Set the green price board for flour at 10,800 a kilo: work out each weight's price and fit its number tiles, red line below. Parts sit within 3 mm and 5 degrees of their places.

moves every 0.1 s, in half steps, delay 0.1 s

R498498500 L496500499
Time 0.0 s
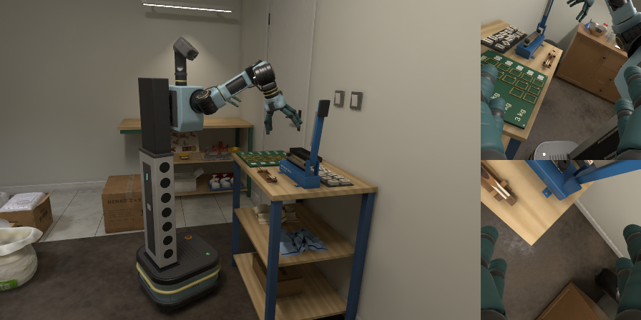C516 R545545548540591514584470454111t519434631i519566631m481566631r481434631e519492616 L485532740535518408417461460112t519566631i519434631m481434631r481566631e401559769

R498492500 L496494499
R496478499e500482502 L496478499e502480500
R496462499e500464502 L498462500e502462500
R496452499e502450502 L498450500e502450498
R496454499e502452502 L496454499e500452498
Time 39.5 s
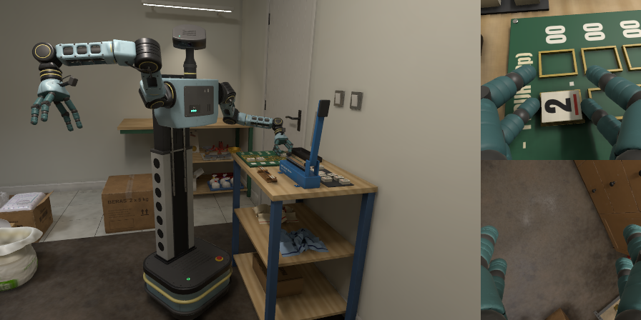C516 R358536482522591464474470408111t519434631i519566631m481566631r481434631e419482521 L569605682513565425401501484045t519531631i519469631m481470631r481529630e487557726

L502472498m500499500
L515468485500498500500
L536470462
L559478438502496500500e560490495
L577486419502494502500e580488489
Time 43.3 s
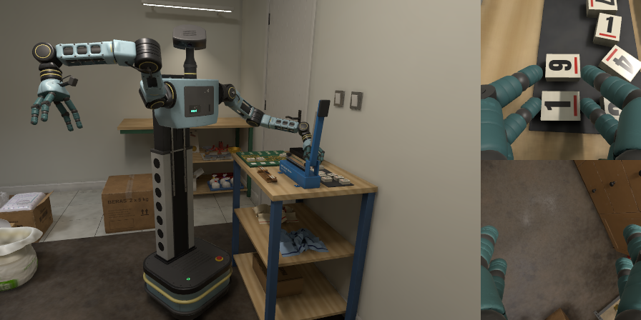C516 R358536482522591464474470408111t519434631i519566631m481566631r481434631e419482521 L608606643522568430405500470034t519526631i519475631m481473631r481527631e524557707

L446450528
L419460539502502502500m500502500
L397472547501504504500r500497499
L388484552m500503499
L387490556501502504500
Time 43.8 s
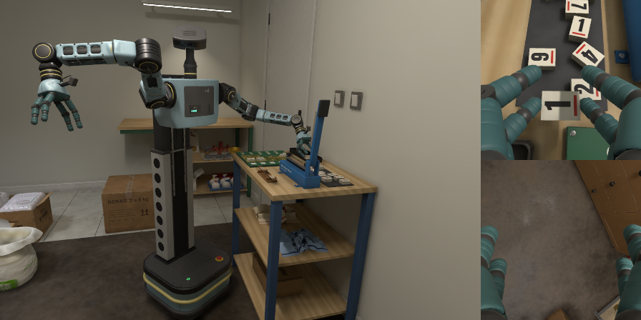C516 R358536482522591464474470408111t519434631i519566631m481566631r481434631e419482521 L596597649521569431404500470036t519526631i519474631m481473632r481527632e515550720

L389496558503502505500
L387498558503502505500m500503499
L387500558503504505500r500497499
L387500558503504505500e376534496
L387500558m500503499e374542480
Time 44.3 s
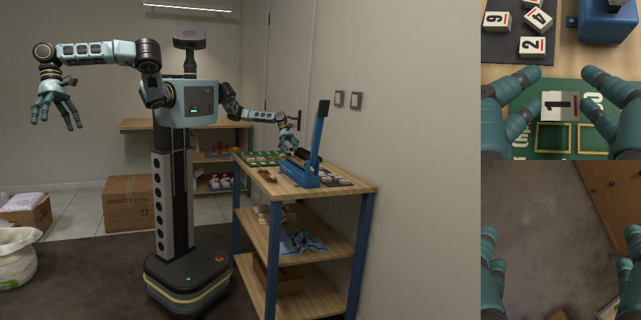C516 R358536482522591464474470408111t519434631i519566631m481566631r481434631e419483521 L574595659519571432404498471036t519526631i519474631m481473631r481527631e491553728

L387502556501502506500m500504499e371548461
L385504555503502507500r500496500e376546447
L385504555e382542434
L387508556503502507500e389534430
L394514551e401518434
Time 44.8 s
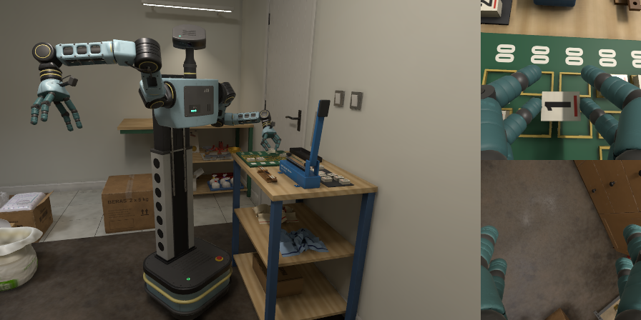C516 R358536482522591464474470408111t519434631i519566631m481566631r481434631e419482521 L547595673516573433404496473036t519526631i519474631m481474631r481527631e463562720

L403520546501504506500e417504443
L422524536501504504500e437506447
L446528526m500504500r500495499e460510456
L469526514e477510469
L486518508
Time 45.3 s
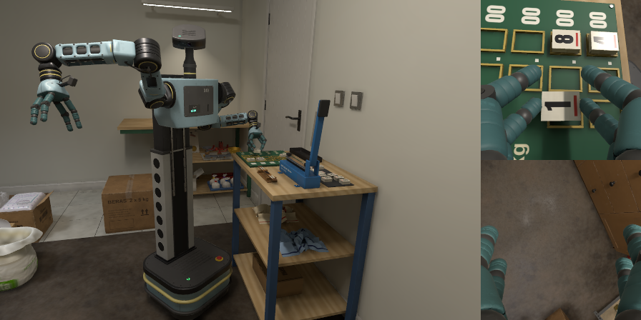C516 R358536482523591464474470408111t519434631i519566631m481566631r481434631e419482521 L528599682513574434404494474036t519526631i519474631m481474631r481527631e446565707

Lm500505499
Lm500505499
L500502502
hold
L500504500502500500500m500505499r500495498
L500510500506500501500
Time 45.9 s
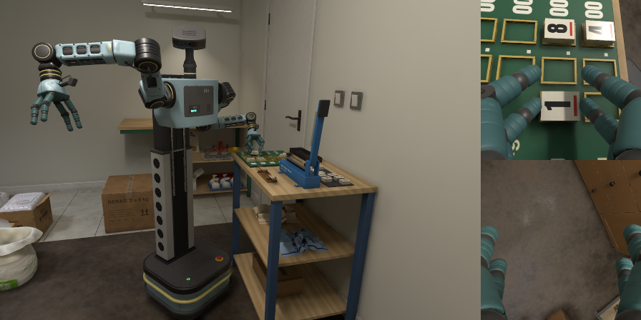C516 R358536482523591464474470408111t519434631i519566631m481566631r481434631e419482521 L526601683512574434404493474036t519526631i519474631m481474631r481526631e444565706

L500514500
L500514500504500501500
L502510500m500506499r500495499
L506506499
L506504499499500496500
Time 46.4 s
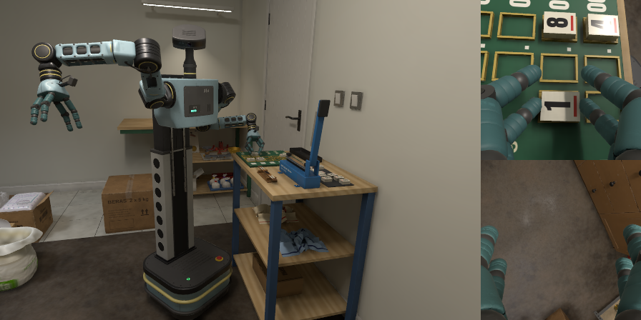C516 R358536482523591464474470408111t519434631i519566631m481566631r481434631e419482521 L526604682512576436404493474036t519526631i519474631m481474631r481526631e444565705

L502506500496500491500
L495506503492500486500
L493508505491500486500
L493506505492500488500m500506498
L497504504
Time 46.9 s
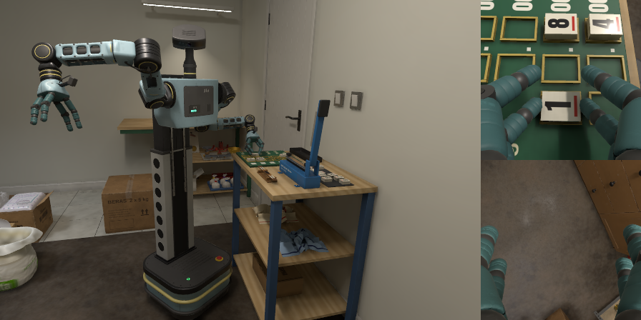C516 R358536482523591464474470408111t519434631i519566631m481566631r481434631e419482521 L526605683517573433403499474036t519526631i519474631m481474631r481527631e442566703

Lr500494500
hold
hold
Lt500505500i500495500m500500499r500499500
Lm500499499r500500499
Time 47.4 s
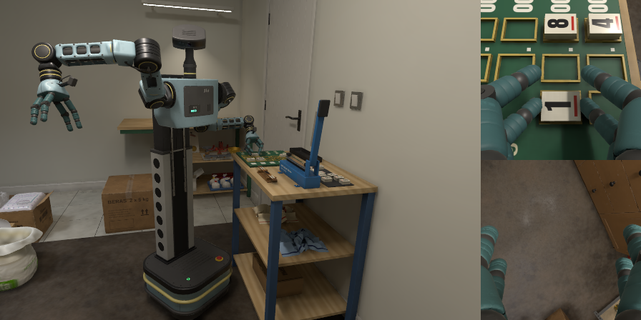C516 R358536482523591464474470408111t519434631i519566631m481566631r481434631e419482521 L526605683519571432403501474036t519526631i519474631m481474631r481526631e442566702

Lm500498499r500501499
Lm500498500r500502499
Lm500498500
Li500499500m500498501r500503500
L500498502498500500500m500498501
L500496502r500503501
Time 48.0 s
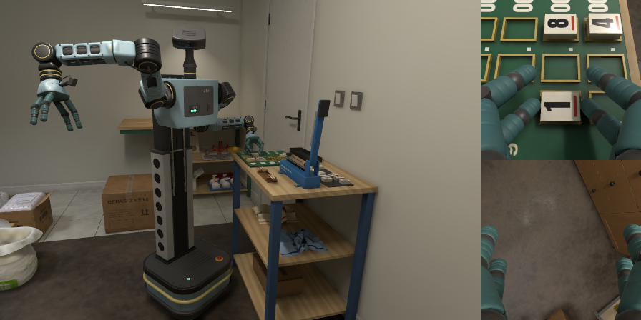C516 R358536482523591464474470408111t519434631i519566631m481566631r481434631e419482521 L526605683519571432403501474045t519531631i519470631m481471630r481528630e442566702

L500488502
L500478500r500503501
L507462497r500501500
L518450493500498500500
L538450481498494500500
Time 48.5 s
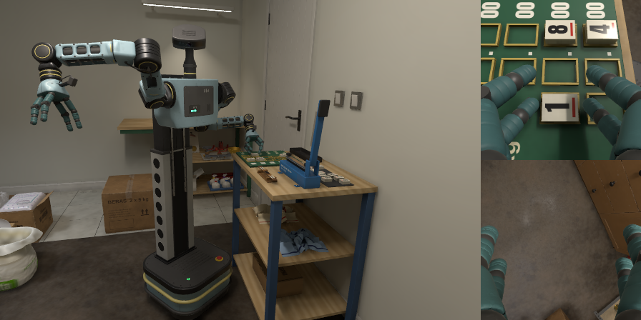C516 R358536482523591464474470408111t519434631i519566631m481566631r481434631e419482521 L526602683519570432403501474046t519531631i519469631m481469631r481531631e441565702

L561460467498492500500
L580474454496490499500
L591486450496488499500
L589494450496486499500
L582498457498488500500
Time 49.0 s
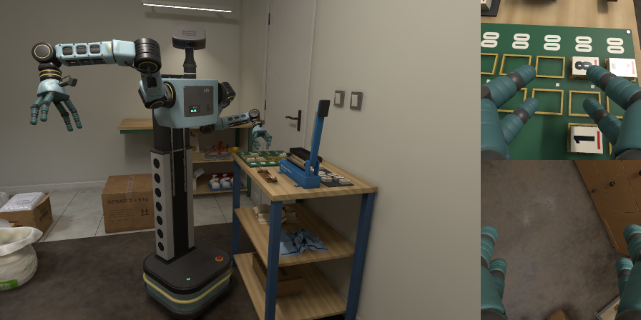C516 R358536482523591464474470408111t519434631i519566631m481566631r481434631e419482521 L539594675522570432405500469046t519531631i519469631m481469631r481531631e452569707

L566498464498490500500
L552500473498492500500
L534500482
L518500491
hold
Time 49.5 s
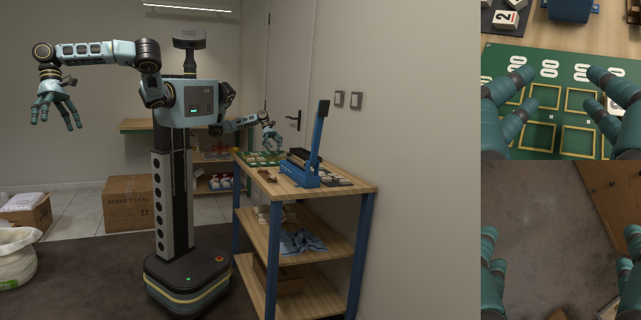C516 R358536482523591464474470408111t519434631i519566631m481566631r481434631e419482521 L553593668527569432407500463046t519531631i519469631m481469631r481531631e464574708

hold
hold
B502498502
B506493507
B512486514
B520478522
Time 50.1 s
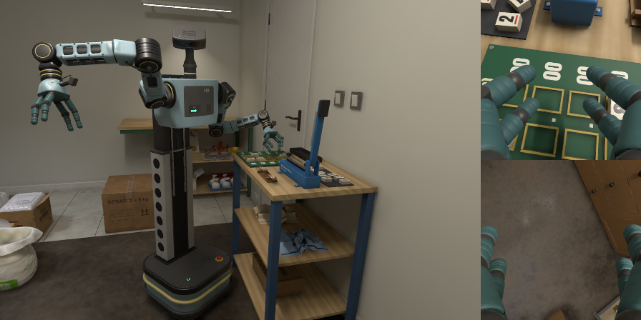C516 R359536481523591464474470408111t519434631i519566631m481566631r481434631e420482519 L554593667528568433408500462046t519531631i519469631m481469631r481531631e464574706

B527471529
B533464535
B537459541
B542455545
B545452549
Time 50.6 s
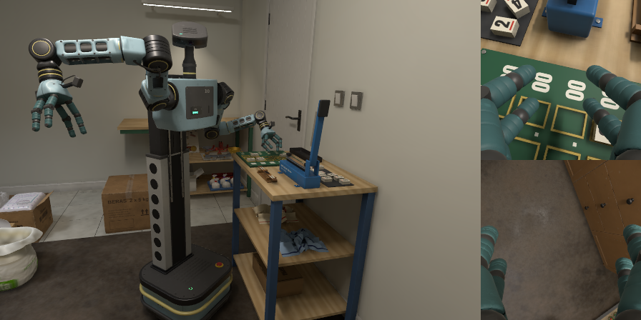C516 R379536452527591467485470406111t519434631i519566631m481566631r481434631e435482498 L551593659535568436413500452046t519531631i519469631m481469631r481531631e458574688

B547450551
B548449552
B548449552
B547451551
B545453549
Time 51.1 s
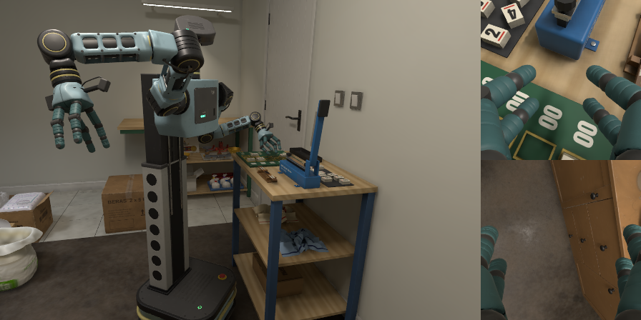C516 R418536409532591473503470405111t519434631i519566631m481566631r481434631e464482465 L548593645546569444423500436046t519531631i519469631m481469631r481531631e451574657

B542456545
B537460540
B531466534
B525472528
B519479521
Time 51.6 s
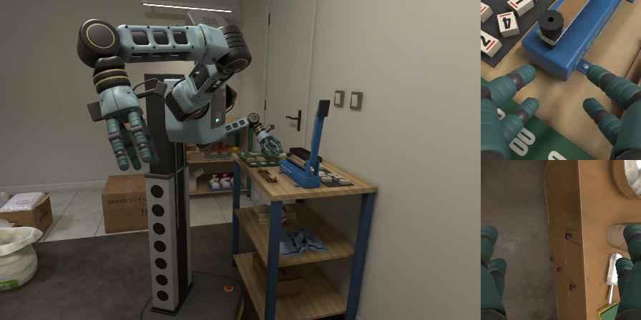C516 R457536379536591478518471406111t519434631i519566631m481566631r481434631e494482443 L549593633555569452434500425046t519531631i519469631m481469631r481531631e451574630

B512486514
B505494506
hold
hold
hold
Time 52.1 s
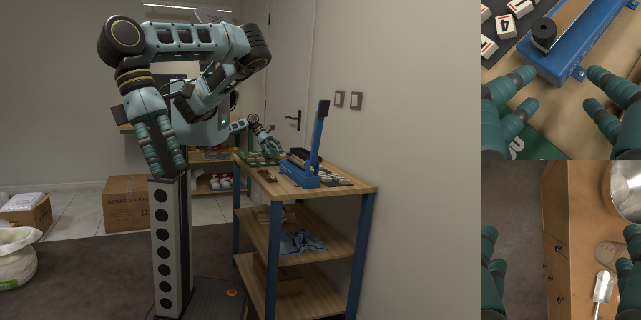C516 R469536373537591480522471407111t519434631i519566631m481566631r481434631e503482437 L549593630557569454437500422046t519531631i519469631m481469631r481531631e452574622

hold
hold
hold
hold
hold
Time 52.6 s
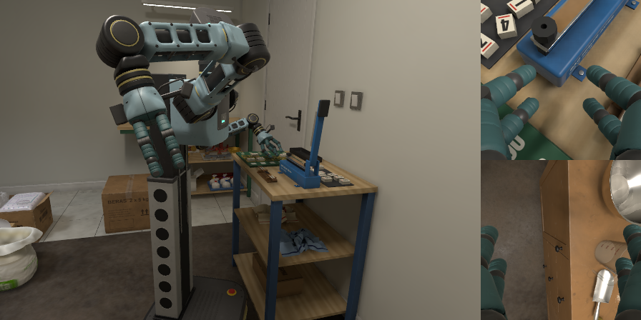C516 R468536373537591480522470407111t519434631i519566631m481566631r481434631e503482437 L549593630557569454437500422046t519531631i519469631m481469631r481531631e452574622

L500484500
L504468499500502500500
L518448493500506500500
L533438486500512500500
L558438475500522500500
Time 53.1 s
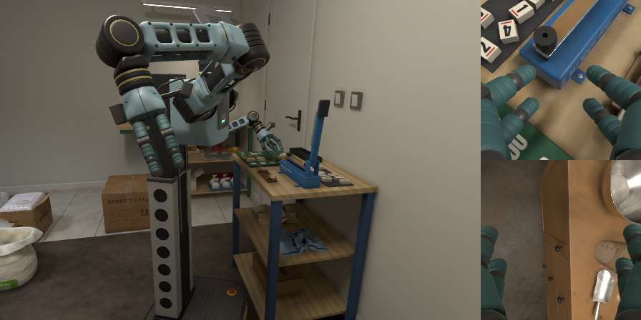C516 R468536373537591480522470407111t519434631i519566631m481566631r481434631e503482437 L550590630556569454437500422046t519531631i519469631m481469631r481531631e453574625

L578446464498530500500
L594458457498536500500
L601470454500540498500
L603482453500540498500
L603492451500540498500
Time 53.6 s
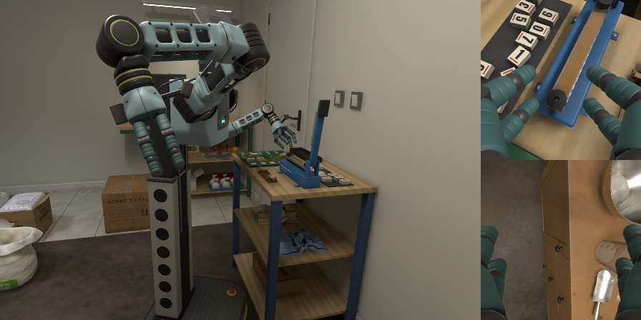C516 R468536373537591480522470407111t519434631i519566631m481566631r481434631e503482437 L567578622544569442421499439046t519531631i519469631m481469631r481531631e474571640

L605502451498540498500
L603512453498540498500
L600526456498538498500
L596542457500536498500
L585562461500532498500
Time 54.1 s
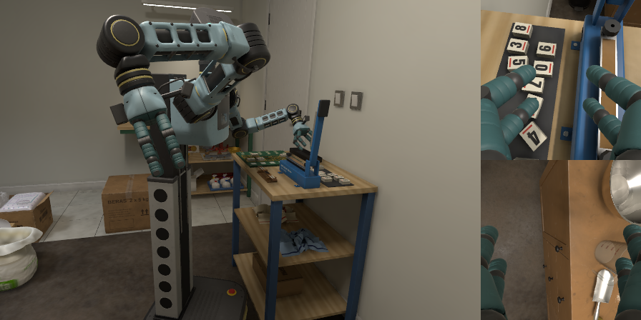C516 R469536373537591480522470407111t519434631i519566631m481566631r481434631e503482437 L589579611524568431406499466046t519531631i519469631m481469631r481531631e502563646

L570580465500526498500
L550588473501518496500
L530588481501512496500
L514576491
L505560495500504498500
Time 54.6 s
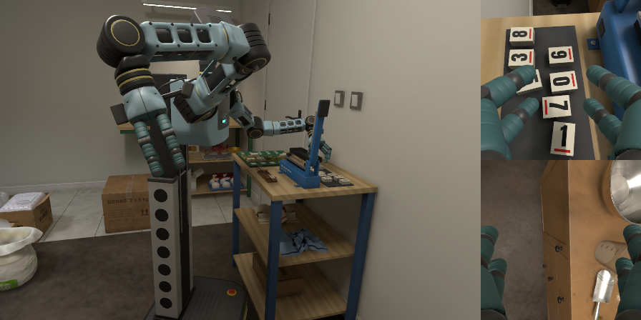C516 R469536373537591480522470407111t519434631i519566631m481566631r481434631e502482437 L603593605512568428401499483046t519531631i519469631m481469631r481531631e521561637

L500536498
L500516498502500500500
hold
hold
hold
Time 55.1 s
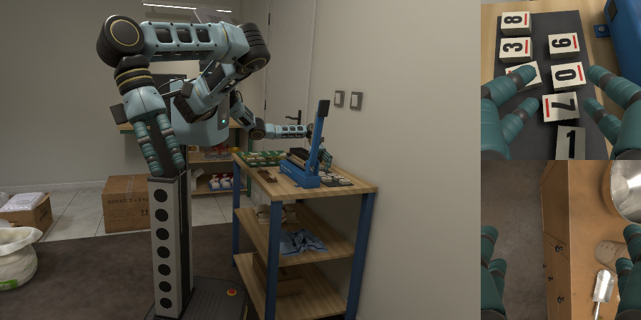C516 R468536373537591480522470407111t519434631i519566631m481566631r481434631e502482437 L604603604510568428401500486046t519531631i519469631m481469631r481531631e522562634

L498506502
L498514502
L498518500
L498516500
L498512500
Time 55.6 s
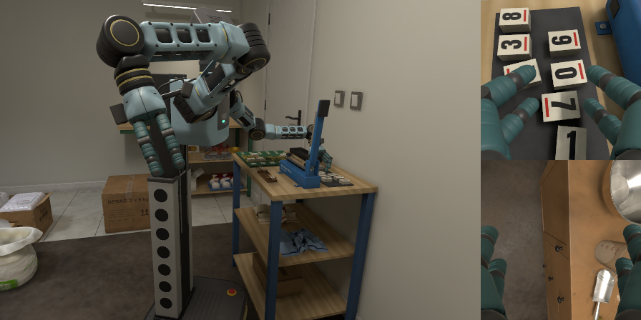C516 R468536373537591480522470407111t519434631i519566631m481566631r481434631e502482437 L604605604511568428401500485046t519531631i519469631m481469631r481531631e523562633

L498508502
hold
L500502502
hold
hold
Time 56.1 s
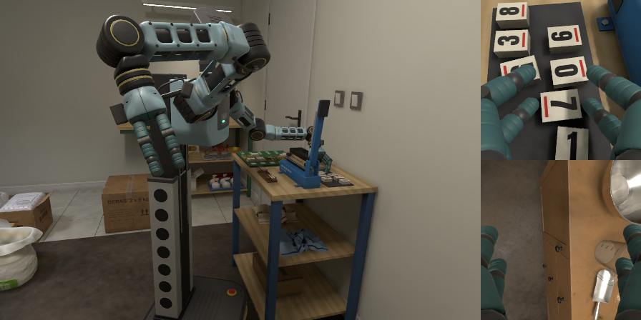C516 R469536373537591480522470407111t519434631i519566631m481566631r481434631e502482437 L604607603511568428401500485046t519531631i519469631m481469631r481531631e523563633

hold
Lt500495500i500505500m500505500r500495500
Lt500493498i500510498m500511498r500489498
Lt500496500i500504500m500504500r500495500
Lt500492498i500512497m500512497r500488497
L498496500t500485496i500521493m500524492r500476492
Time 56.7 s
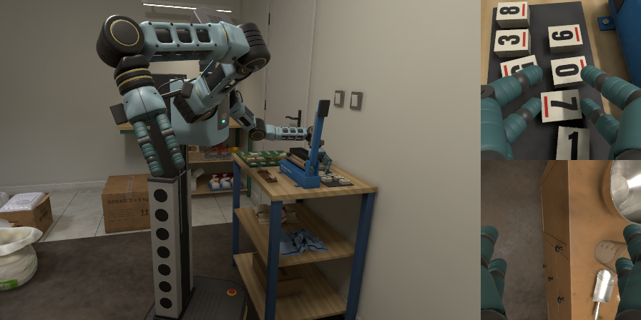C516 R468536373537591480522470407111t519434631i519566631m481566631r481434631e502482437 L604607604511568428401500485034t519525630i519476630m481474631r481527631e523563632

L498482500t500501500i500498501m500501500r500499500
L497468504500498500500
L493454513500486498500
L487448524500470498500t500504501
L481454535500452498500
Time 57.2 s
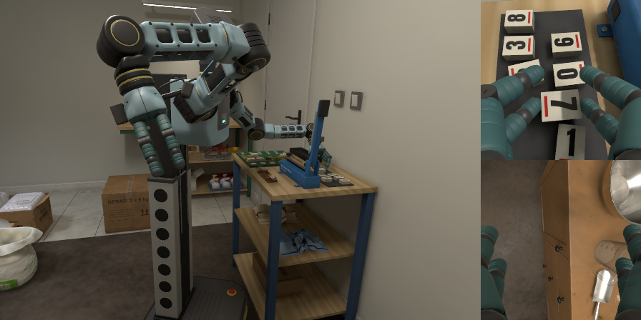C516 R469536373537591480522470407111t519434631i519566631m481566631r481434631e502482437 L604602605514569429402500481033t519525631i519476631m481473631r481527631e521563634

L475462544500438500500r500498500
L474474550500432500500m500502500
L474480550500430500500r500497500
L476486550502428500500e408518515
L476490552502428500500m500503500
